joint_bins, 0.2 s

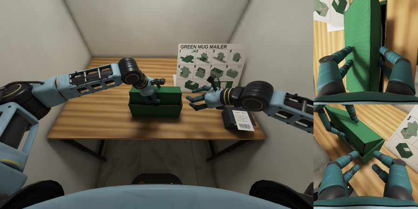R joints 56 83 -66 135 74 -38 98, 448 -165 984, 51 54 -67, 73 -68 0, 31, tips 19 -23 131, 19 23 131, -19 23 131, -19 -23 131. L joints 77 34 -84 105 70 -64 67, 506 6 944, 30 -38 -87, -94 2 -34, 60, tips 19 38 131, 19 -38 131, -19 -40 131, -19 38 131. Torso joints 695. Base. Head 0 54. Camera 124 -1 1385, 58 0 -81, 0 -100 0

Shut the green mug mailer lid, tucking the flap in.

128 128 128 128 128 128 128 70 128 128 128 128 128 128 128 128 128 128 128 128 128 126 130 124 142 121 124 137 128 128 128 128 128 128 128 130 128 128 128 128 128 128 128 128 128 128
